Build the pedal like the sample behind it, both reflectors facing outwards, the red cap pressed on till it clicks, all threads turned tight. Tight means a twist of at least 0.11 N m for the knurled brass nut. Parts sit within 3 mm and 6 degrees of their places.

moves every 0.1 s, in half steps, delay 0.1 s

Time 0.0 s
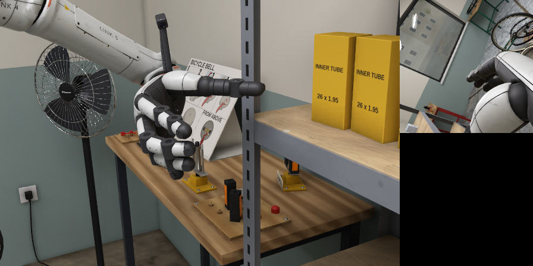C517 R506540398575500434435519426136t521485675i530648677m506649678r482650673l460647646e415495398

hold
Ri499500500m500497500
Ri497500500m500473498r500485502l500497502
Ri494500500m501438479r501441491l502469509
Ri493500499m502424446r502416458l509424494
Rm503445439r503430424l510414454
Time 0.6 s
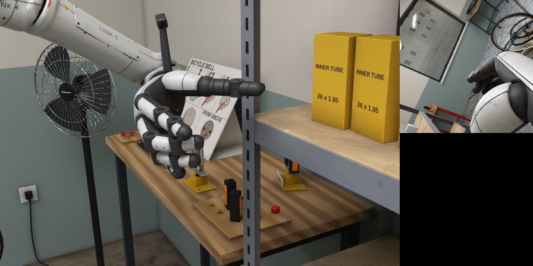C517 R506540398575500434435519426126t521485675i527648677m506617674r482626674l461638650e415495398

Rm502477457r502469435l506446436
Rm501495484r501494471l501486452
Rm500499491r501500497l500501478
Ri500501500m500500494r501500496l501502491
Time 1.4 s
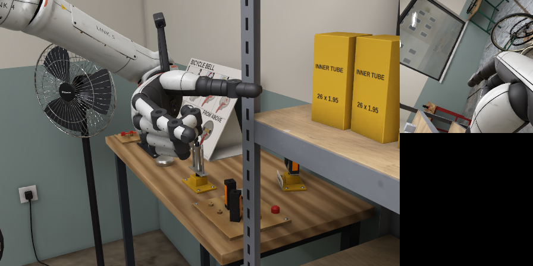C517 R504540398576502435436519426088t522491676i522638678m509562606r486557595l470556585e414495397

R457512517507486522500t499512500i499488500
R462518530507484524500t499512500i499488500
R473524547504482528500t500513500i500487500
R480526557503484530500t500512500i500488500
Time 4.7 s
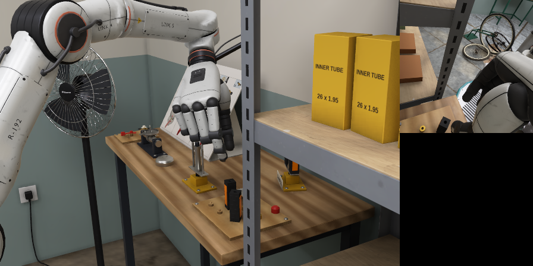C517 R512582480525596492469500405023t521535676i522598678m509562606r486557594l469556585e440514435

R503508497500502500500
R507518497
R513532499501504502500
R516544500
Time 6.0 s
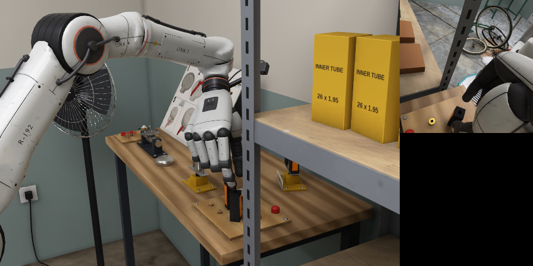C517 R517599480523597492464500407023t521535676i522598678m509562606r486557594l469556585e446520439

R499502498500502500500
R499506496
R499514494500502498500
R499522494500502498500
R497524495
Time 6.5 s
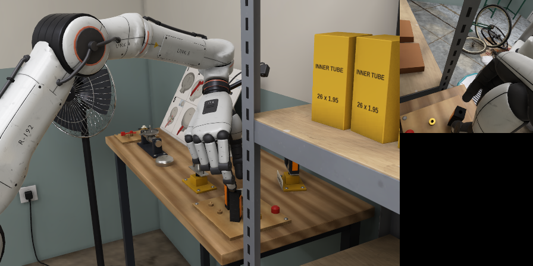C517 R517601480524597491462501407023t521535676i522598678m509562606r486557594l469556585e446520439

R499524498t501501500i500499500
R499518498t501505499i500496499m500500498r500500499l501500499
R499510498t500502500i499499500m500501500r499500500l501500500
Rt500503500i500497500m500500499r500500499l500500499
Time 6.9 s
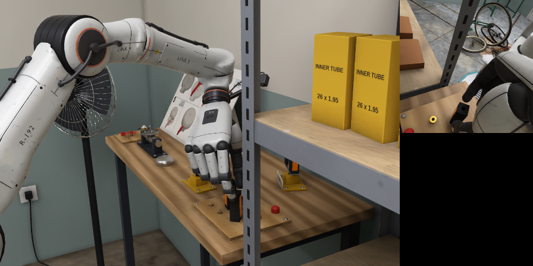C517 R517606480524597491462501408021t521536676i522596678m509562605r486557594l470556585e447520440

R499500498t500504499i500495499m500500496r500500496l500500496
Rt500500501i500498500m500500501r500500501l500500501
Rt500502500i500496500r500500502l501500502
Rt500502501
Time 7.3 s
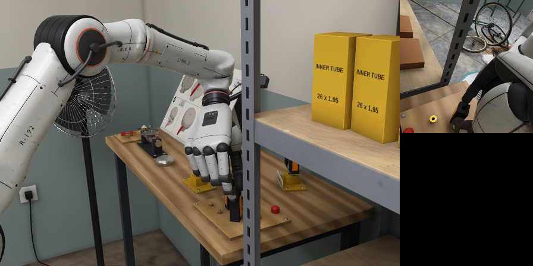C517 R517607479524597491462501408016t522540676i522592677m509562602r486557591l470556582e447520440

Rt500504500i500496500
Rt500504500i500496500
Rt500504500i500496500
Rt500504500i500495500
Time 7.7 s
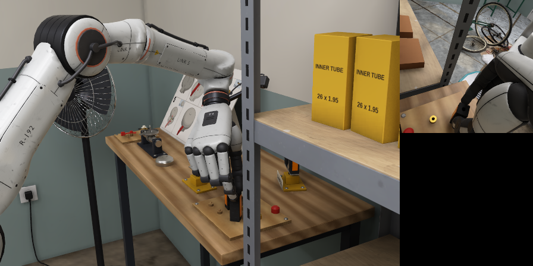C517 R517606479524597491462501408011t522543676i522589678m509562606r486557594l470556585e447520440

Rt499504500i500495500
Rt499500500i500499500
Rt500503499i500497499m500500499r500500498l500500499
Rt501506498i501494498m500499495r500500496l500500496
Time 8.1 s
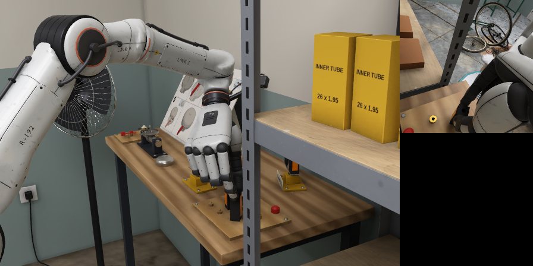C517 R517606479524597491462501408007t521545677i522586679m509562606r486557594l470556585e447520440

Rr500500496l501500496
Rt501507498i501494498m500500495r500500496l501501496
Rm500500495r500500496l501501496
Rr500500496
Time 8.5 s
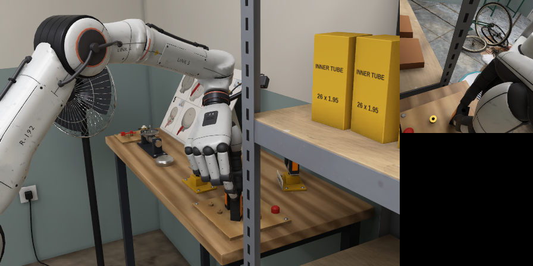C517 R517607479524597491462501408006t522546676i522585678m509562601r486557590l470556581e447520440

Rt500506499m500500496r500501496l500501497
R500490500m500500496r500501496l500501497
R500480500500496500500
R498468500500488500500m500501496r499501497l500501498
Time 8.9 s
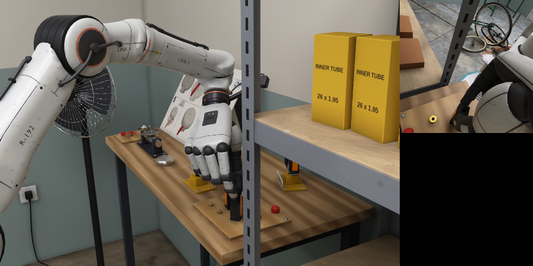C517 R517606480524597491462501408006t522546676i522585678m509562595r486558585l470558576e447520440

R498458501500480500500
R495452505500472500500
R494452509500466500500r500502499
R492456515500464498500
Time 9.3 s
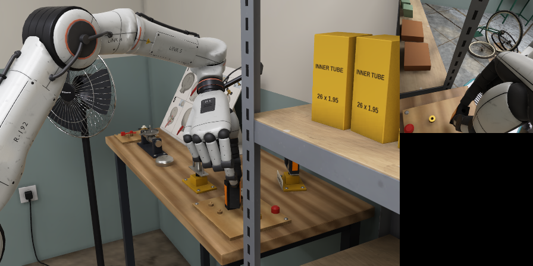C517 R516598481524597495476501403006t521546676i522585678m509563592r486558582l469559575e443516437

R492456519500462498500
R491460520500464500500
R491460522500464500500
R490462526500464498500
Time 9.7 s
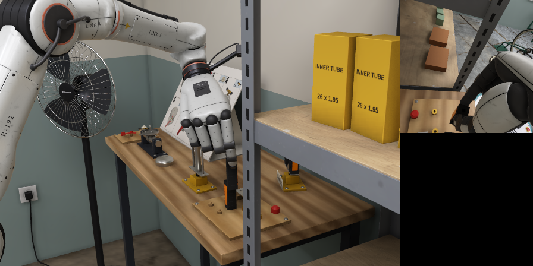C517 R515589485525597502504501400006t521546676i522585678m509563592r486560582l469559574e436510432

R487464528500464498500
R487466528500464498500
R487466530500462500500
R486466532500462500500
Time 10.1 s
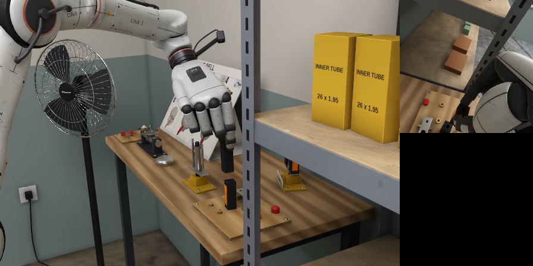C517 R512581492524597509532501405006t521546676i522585678m509563592r486560582l469559574e430506428

R488470532502464499500
R488472532502464499500
R486472532502464499500
R486472534502464500500
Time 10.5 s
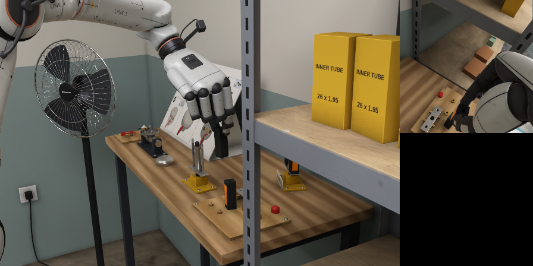C517 R510575500520597515558501418006t521546676i522585678m509563592r486560582l469559574e425503424

R485474536502462500500
R487476536502462499500
R485476536502464499500
R485478536502464500500
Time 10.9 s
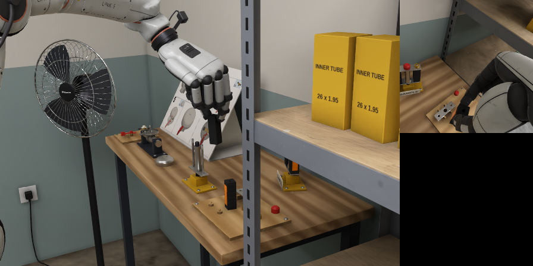C517 R507570509515597521578501438006t521546676i522585678m509563592r486560582l469559574e422501420

R487482538502462500500
R487482538502462499500
R485484538502464499500
R485486540502464500500
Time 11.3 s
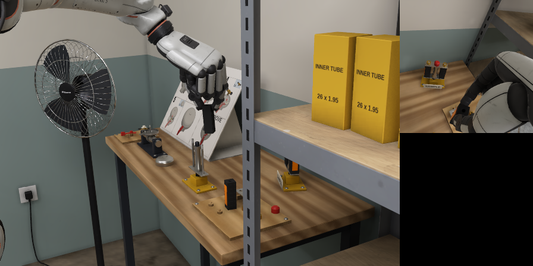C517 R503566518509597524593501463006t521546676i522585678m509563592r486560582l469559574e420499417

R486490542502462500500
R488492542502462499500
R486496540504464499500
R487502538504464501500
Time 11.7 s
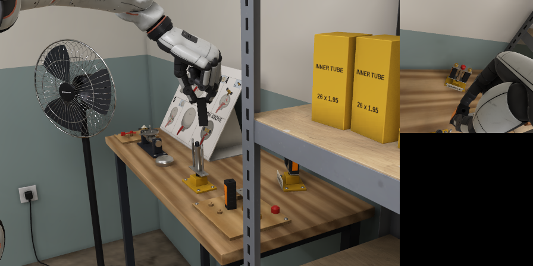C517 R500564528502597525600500491006t521546676i522585678m509563592r486560582l469559574e420499417

R487510538502462500500
R490518535502462500500
R491526529504464501500
R495530519504468501500t502506499
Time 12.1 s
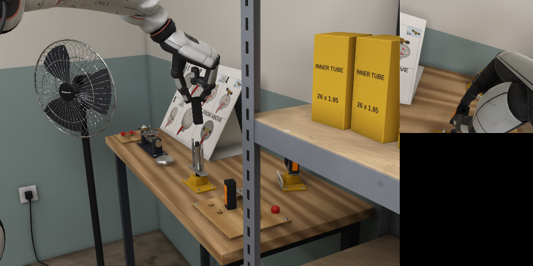C517 R496567538494597524597501523006t521546676i522585678m509563592r486560582l469559574e422500418

R497530512504472501500
R499522506504478501500
R500514500502488500500
R501506496502496500500
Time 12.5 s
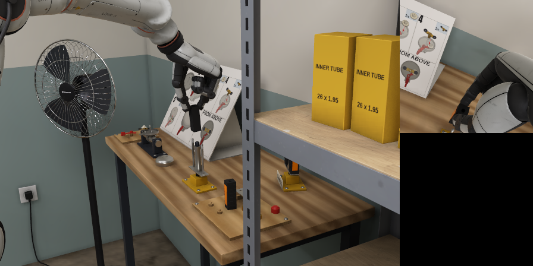C517 R495573541489597524591500540006t523546677i522585678m509563592r486560582l469559574e423500418

hold
hold
hold
Rt500506498
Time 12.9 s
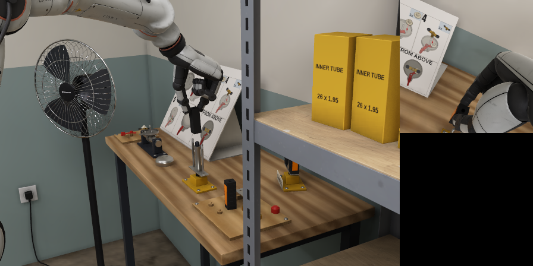C517 R495574541488596524591500542006t523546677i522585678m509563592r486560582l469559574e423500418

R499498496500498500500
R499500496500496502500
R497500493497496503500
R496502491495494505500
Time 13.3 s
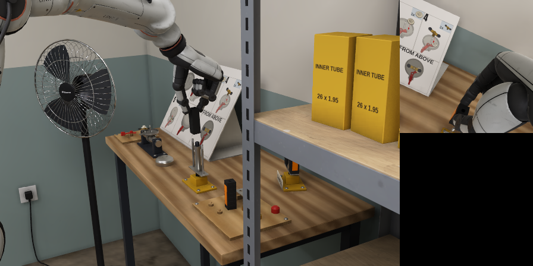C517 R495574541487596523590501544006t523546676i522585678m509563592r486560582l469559574e424500418

R496502491494494507500
R498504491497494505500
R497506493497494503500
R497506493
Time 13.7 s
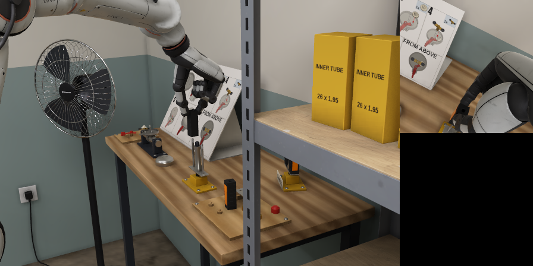C517 R494575539482597519588506548006t523546676i522585678m509563592r486560582l469559574e425501418

R499508496500500502500
R499508498
R499508498
R499508498
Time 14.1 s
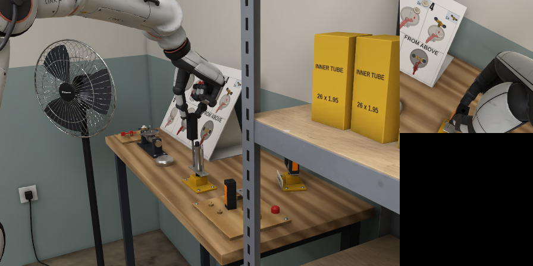C517 R494577539481596518587508548006t523546676i522585678m509563592r486560582l469559574e425501419

R500506498
R500506498
R501504496t499506499
R499502496
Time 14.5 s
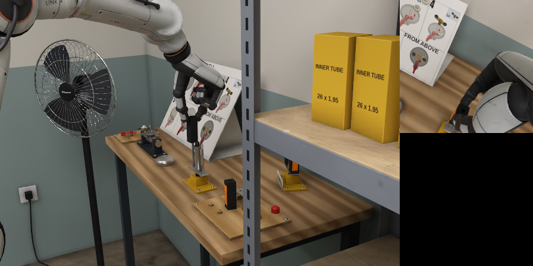C517 R494579539481596518587508548006t523546676i522585678m509563592r486560582l469559574e425501419

hold
hold
R500498498
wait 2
R500506498
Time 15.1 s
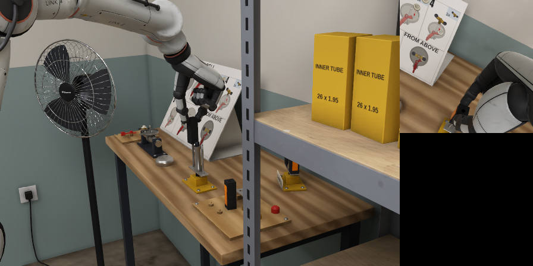C517 R494580539481596518587508548006t522546677i522585678m509563592r486560582l469559574e425501419

R499516498
R499534498
R499546498498500500500
R499552498
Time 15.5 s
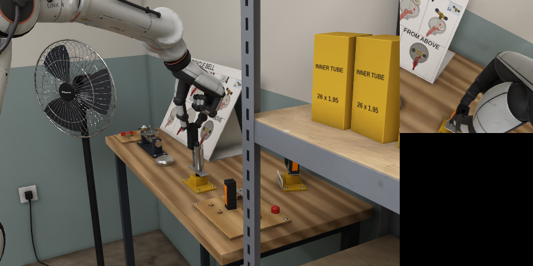C517 R494585539481597518587508548006t522546677i522585678m509563592r486560582l469559574e426501420

R499550498
R499542496
R499532496
R500520498
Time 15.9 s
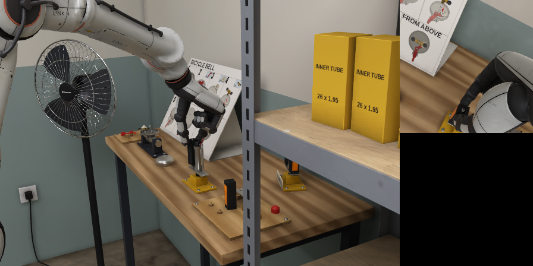C517 R493596539481597517587508548006t522546677i522585678m509563592r486560582l469559574e427503422

R500512498
hold
hold
R500498498
hold
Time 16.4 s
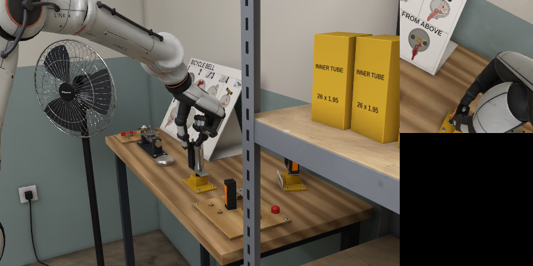C517 R493598539481597518587508548006t522546677i522585678m509563592r486560582l469559574e427503423

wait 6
Rt500505498i500496499
Rt500501500i500499500
Rt500499500i500501500
Rt500499500i500501500
Rt500498500i500502500
Rt500498500i500503500
Rt500494500i499507500m500500503r500499502l500499502
